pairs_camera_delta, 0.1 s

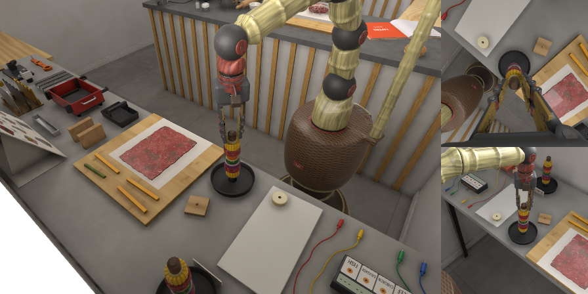R 35 -43 825, 4 74 68, -99 13 -9, 35. Base. Camera 759, -4 -73 -68

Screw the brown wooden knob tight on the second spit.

position x=+0 y=+0 z=-1 rotation rx=-1.1 ry=-22.0 rz=-20.4 | base forward=+0 left=+0 turn_left=+0.0
